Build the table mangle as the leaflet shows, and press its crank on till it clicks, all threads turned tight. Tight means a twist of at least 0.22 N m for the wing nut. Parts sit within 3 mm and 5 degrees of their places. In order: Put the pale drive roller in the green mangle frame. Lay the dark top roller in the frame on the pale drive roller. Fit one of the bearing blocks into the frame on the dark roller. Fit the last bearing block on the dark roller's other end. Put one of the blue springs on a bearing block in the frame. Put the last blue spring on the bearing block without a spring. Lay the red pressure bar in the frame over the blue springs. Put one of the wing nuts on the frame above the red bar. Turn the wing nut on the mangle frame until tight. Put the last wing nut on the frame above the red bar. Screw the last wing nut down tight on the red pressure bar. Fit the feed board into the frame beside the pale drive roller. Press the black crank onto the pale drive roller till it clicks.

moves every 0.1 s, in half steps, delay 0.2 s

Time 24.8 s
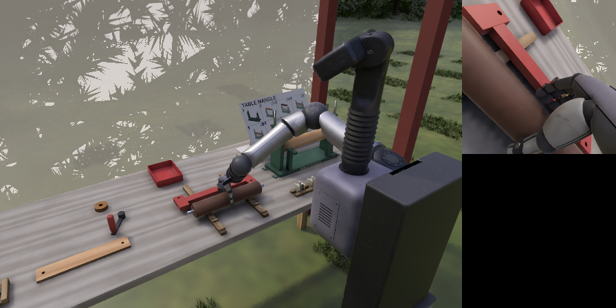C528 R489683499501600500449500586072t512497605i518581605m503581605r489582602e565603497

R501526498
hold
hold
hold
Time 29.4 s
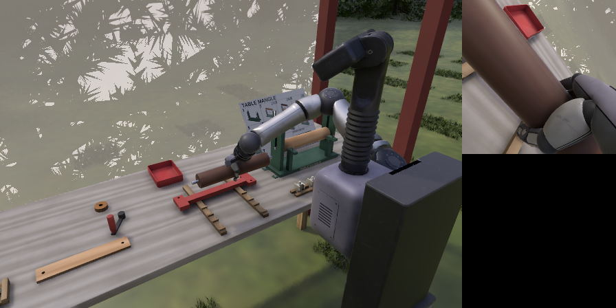C528 R497658502500600500449500586021t514520602i518557603m503549603r490554601e579588497

R539358505
R532380503
R523408501t501536484i501482495
R512444498
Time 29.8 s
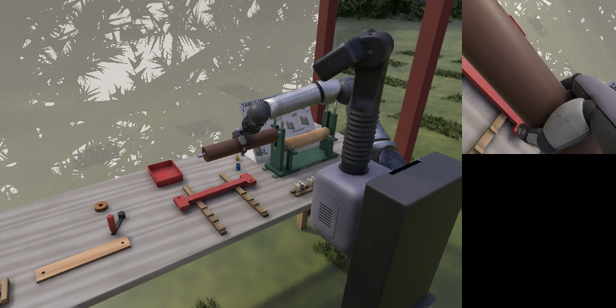C528 R504634504500600500449500586020t514520602i516557603m502549603r490554601e591579495

R506472498
hold
R499492498500500500500
hold
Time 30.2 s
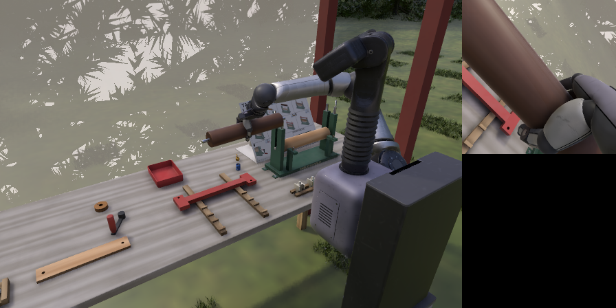C528 R507622504500600500449500586020t513520602i518556603m502549603r490554601e595576493

hold
B501495500
B503486500
Rt502535485i499483495r500492497 B505475500
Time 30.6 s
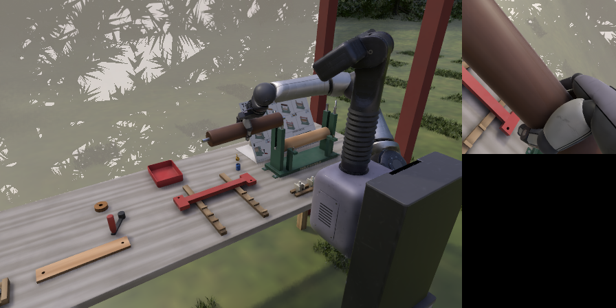C528 R507622504500600500449500586020t513520602i518556603m502549603r490554601e595576493

B507465500
B509456500
B511448500
B513442500
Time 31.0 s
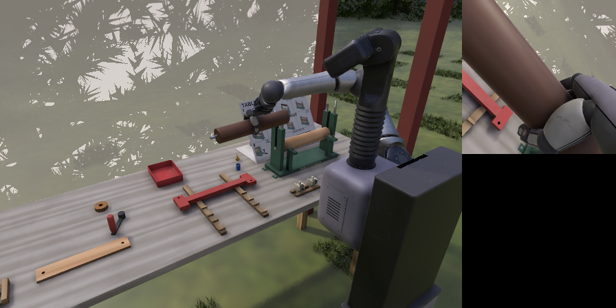C528 R516622512500600500449500586020t513520602i517556603m502549603r490553601e602576499

R504496499 B513438500
B514436499
B514434499
B514434500
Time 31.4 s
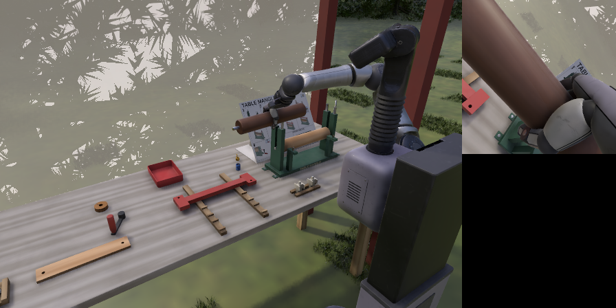C528 R535622530500600500449500586020t513520602i517556603m502549603r490553601e621576516

Rt501535486r500493498 B513435500
B513439500
B512444500
B511451500
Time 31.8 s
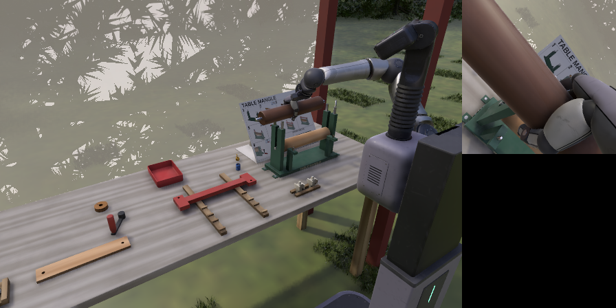C528 R557622550500600500449500586020t513520602i517556603m502549603r489553601e642576536

B509459500
B507468500
B505477500
B502487500
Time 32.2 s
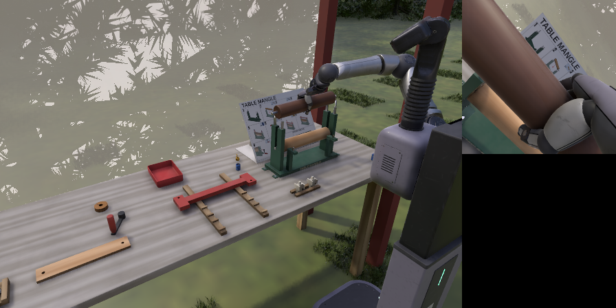C528 R572622564500600500449500586020t513520602i517556603m502549603r489553601e658576551

hold
hold
hold
hold
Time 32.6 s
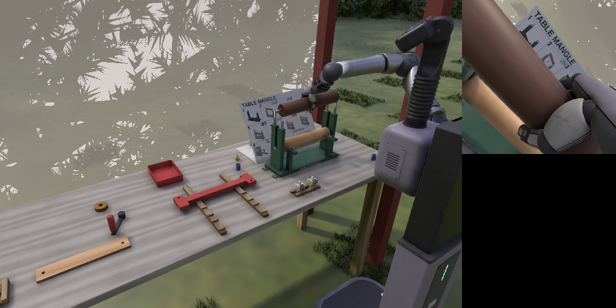C528 R576622567500600500449500586020t513520602i517556603m502549603r489553601e663576556

hold
hold
hold
hold
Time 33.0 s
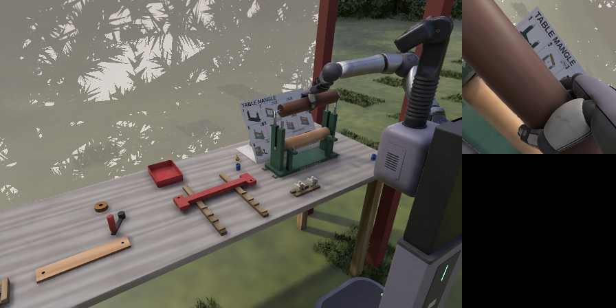C528 R576622567500600500449500586020t513520602i517556603m502549603r489553601e663576556

R503492522t500535486i500483496m502489495
R506494548
R510498574
R512506580m501490496r501492497
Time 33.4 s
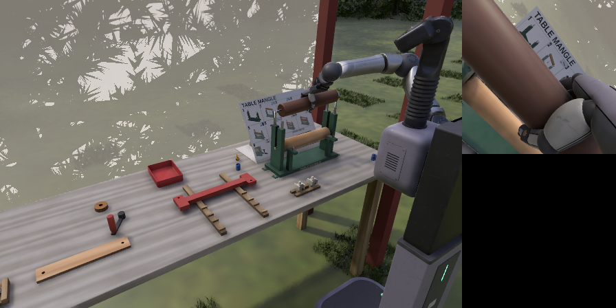C528 R576622569500600500449500586020t512520602i517556603m503549603r489553601e664576556

R510520568
R508534548e506528521
R505546524
R502550508
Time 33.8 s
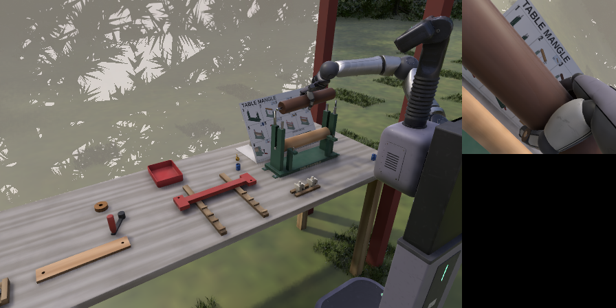C528 R577625582500600500449500586020t511520602i518556603m505549603r490554601e665580559

R499536498
Rt503535486m499490496r500493497
R501500496
hold
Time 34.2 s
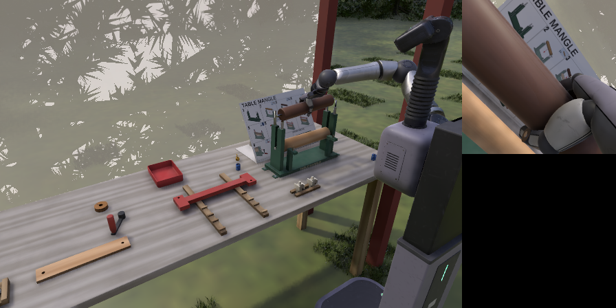C528 R578634585500600500449500586020t511520602i518556603m505549604r490554601e666584562

hold
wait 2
R498492494t504535486i499483495m501490495r501494499
hold
hold
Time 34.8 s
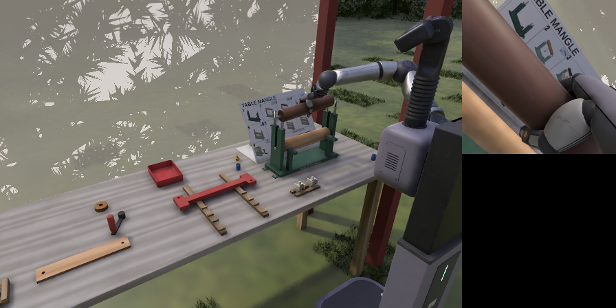C528 R578634585500600500449500586020t511520602i518557603m504549604r489553600e666584562

hold
R501492496
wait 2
R501506498501500498500
R502520499502500493500t504535486m499491496r500492497
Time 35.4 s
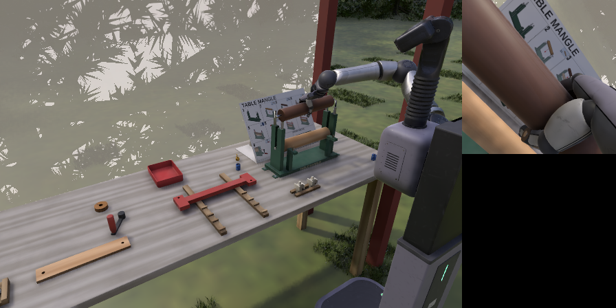C528 R578634585500600500449500586020t511520602i517556603m505549603r490554601e666584562

R502528499504500493500
R499524498504500493500
R498518494501500498500
R496516493499500502500
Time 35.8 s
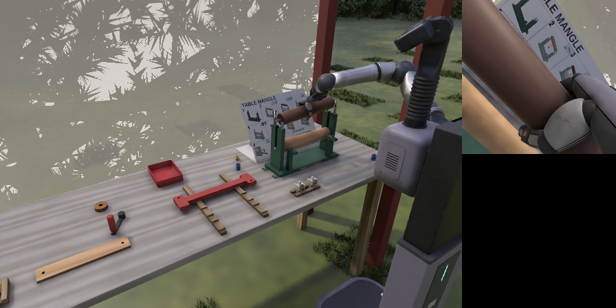C528 R578638585503600501449501586020t512520602i516556603m504548603r489553600e665584562

R496516493497500509500
R498520494495500510500e510520512
R501524496497500509500
R501530498497500505500
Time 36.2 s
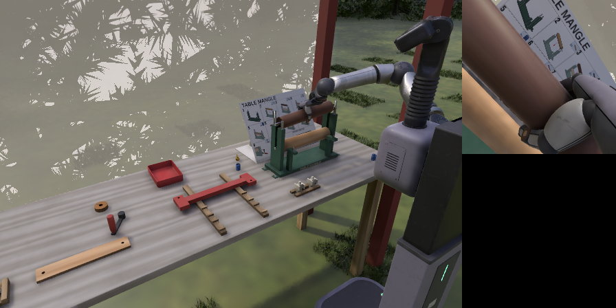C528 R577642585501600500449500586020t512520602i516556603m503548603r489553600e664585562

R501542498
R501552498
R501552498
R501540498
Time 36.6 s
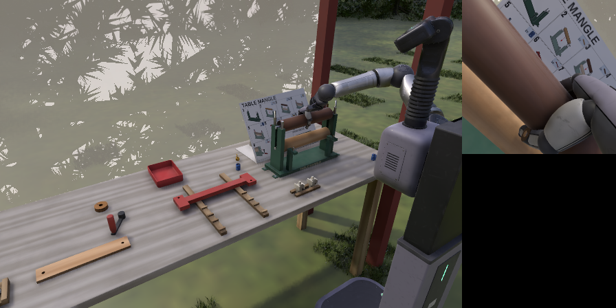C528 R577650585498600498449501586020t511520602i516556603m503548603r489553600e665589564

R501520498
hold
hold
hold
